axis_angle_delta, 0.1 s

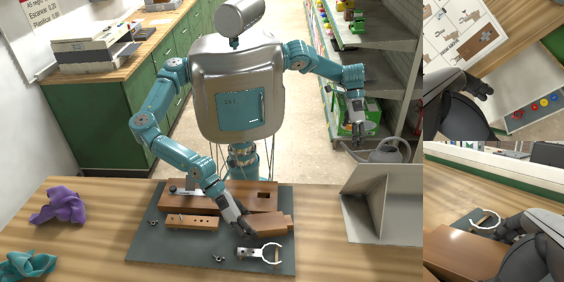R 660 -42 42, -1 56 -83, 100 1 0, 62, tips 15 9 125, 24 85 125, 6 85 125. L 330 388 82, -13 0 -99, -99 0 13, 96, tips 15 12 123, 21 -106 124, 4 -106 125. Base. Camera 1286 -91 812, -81 -4 -58, 5 99 -13

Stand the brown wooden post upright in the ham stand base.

right position: 0.0 0.0 1.6; rotation: 0.77 -0.63 -0.12 0.1; gripper: 4.7; thumb: 0.3 3.6 -0.7; index: -0.1 -1.9 -0.2; middle: 0.0 -1.9 -0.4
left position: 0.0 0.0 0.0
